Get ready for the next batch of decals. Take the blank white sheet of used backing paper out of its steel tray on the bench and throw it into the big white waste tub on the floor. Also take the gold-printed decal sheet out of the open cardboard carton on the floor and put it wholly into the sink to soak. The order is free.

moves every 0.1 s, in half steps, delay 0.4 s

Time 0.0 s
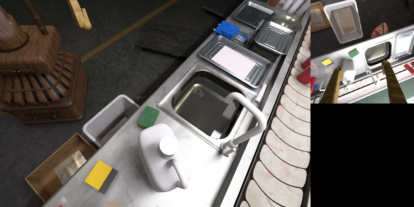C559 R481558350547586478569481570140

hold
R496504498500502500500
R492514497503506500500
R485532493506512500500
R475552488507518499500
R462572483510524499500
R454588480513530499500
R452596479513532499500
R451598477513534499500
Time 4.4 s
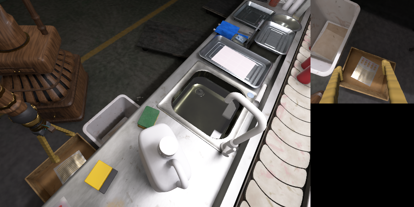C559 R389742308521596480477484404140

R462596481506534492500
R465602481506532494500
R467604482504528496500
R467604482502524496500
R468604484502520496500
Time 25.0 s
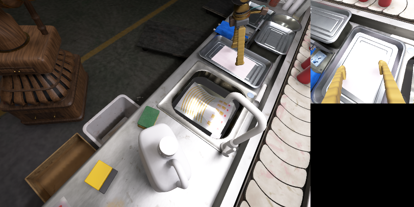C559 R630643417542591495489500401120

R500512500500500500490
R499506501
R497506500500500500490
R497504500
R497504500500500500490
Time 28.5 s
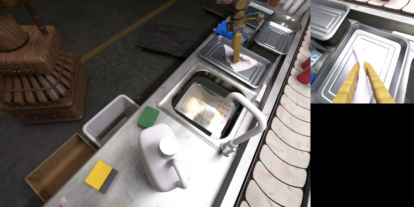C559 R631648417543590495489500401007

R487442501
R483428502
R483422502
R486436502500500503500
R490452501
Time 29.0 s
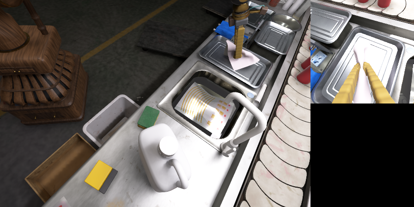C559 R629640417543590495489500401002

R493472501
R497486500
hold
hold
hold
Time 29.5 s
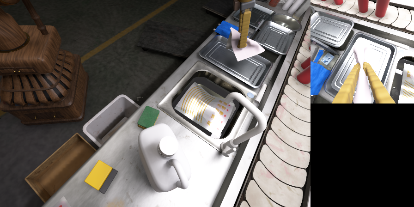C559 R626623417542590495489500401002

R489500497
R476500495
R455496493
R434500491500502503500
R414498485
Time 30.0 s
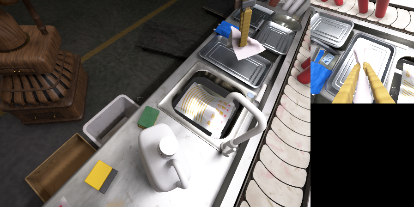C559 R626623417542591495489500401002

R403502482501502504500
R394498482501504504500
R390502483500504506500
R389500482500504506500
R390502480501504507500
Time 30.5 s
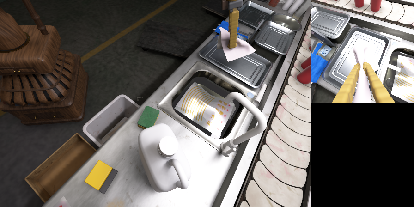C559 R609623414542591495488500401002

R390502480501504507500
R390502480501504507500
R392502482501504507500
R392502482501504507500
R390502480501504507500
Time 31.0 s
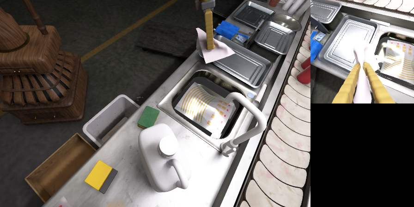C559 R580624409540591494484500401002

R390502480500504508500
R392502482500504508500
R392502482501506507500
R392502479500506506500
R392502479500506506500
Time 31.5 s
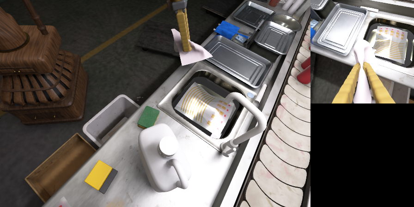C559 R550625403538592493481501402002

R392506482501506507500
R393510480501506507500
R396520477500506506500
R399530475500506506500
R406546471501508504500
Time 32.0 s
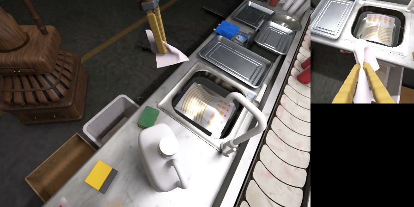C559 R520626398535593492476500403002

R416562470501508504500
R432578468500508506500
R446588469500508506500
R460596469500506503500
R474600470499506501500
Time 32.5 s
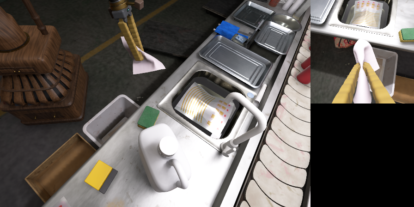C559 R493635391532594491470501405002

R485604470
R489606471499504501500
R492606472500506500500
R492604472
R492604472499504499500
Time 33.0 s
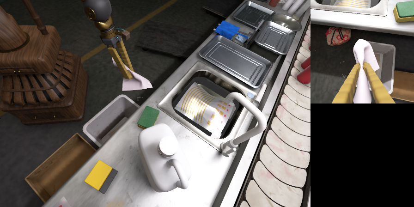C559 R482660382529595489465500406002

R492604472499504499500
R491606470500504500500
R490606469500504500500
R492604469499504499500
R492604469499504499500
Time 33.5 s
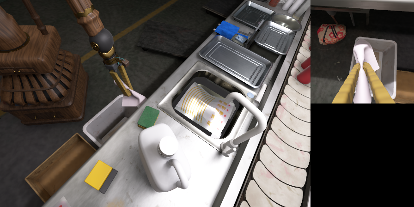C559 R480689375529595488461500408002

R491604467499504499500
R491604467499506499500
R492604469
R491604467499504499500
R491604467499506499500
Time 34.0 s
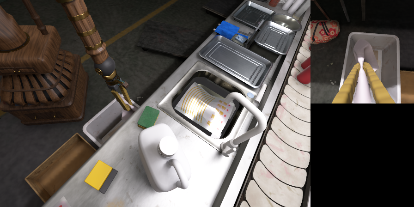C559 R478718367528595487458500409002

R491604470
R494604473499504499500
R493606479
R496608484499502499500
R496608490499502499500
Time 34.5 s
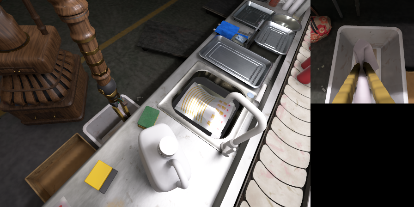C559 R476747358527595486454500411002

R499608493
R499606499
R500592500
R500576500499500499540
R500552500499500499540
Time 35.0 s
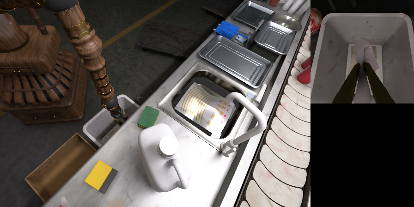C559 R475776353527595485452500412002

R500532500499500499540
R499514501500500500540
R499504501500500500540
R500498500500500500540
R500498500500500500540
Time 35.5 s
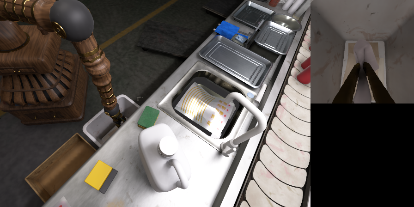C559 R475797353527595484452500412002

R500498500500500500540
R500500500500500500540
R500500500500500500540
R500498500500500500540
R500498500500500500540
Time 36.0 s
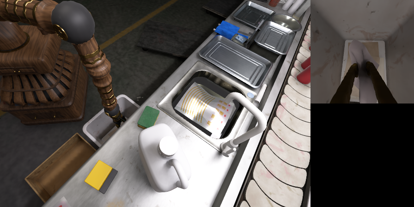C559 R475798353527595485452500412033

R500500500500500500536
R500500500
hold
hold
hold
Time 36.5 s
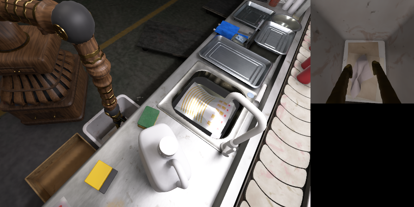C559 R475798353527595485452500412078

R499490501
R497476503
R494454503
R493436504
R491414505
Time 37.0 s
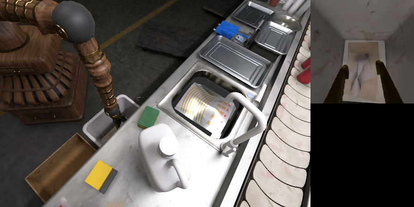C559 R475798353527595485452500412100

R487400507
R484394509
R483394511
R483392511
R483396508
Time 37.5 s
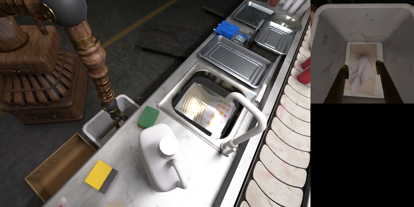C559 R473781354528595484452500412100

R483410508
R486428508
R491450505
R494470503
R497486503
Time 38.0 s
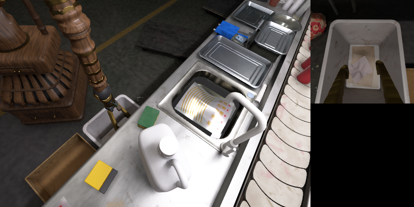C559 R468753357528595484452500412100

hold
R500500500
hold
hold
hold
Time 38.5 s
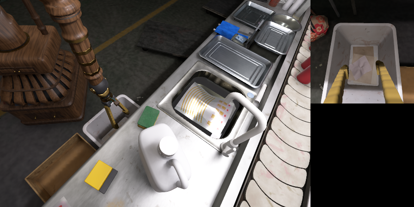C559 R466743358527595484452500412100

hold
hold
hold
hold
hold
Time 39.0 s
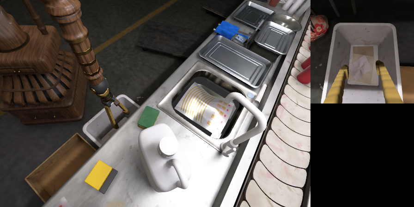C559 R466743358527595485452500412100

hold
hold
hold
hold
hold
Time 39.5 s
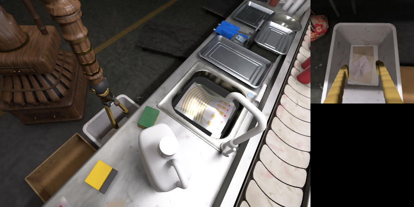C559 R466743358527595485452500412100

hold
hold
hold
hold
hold
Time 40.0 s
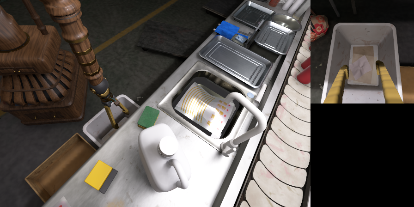C559 R466743358527595485452500412100

done
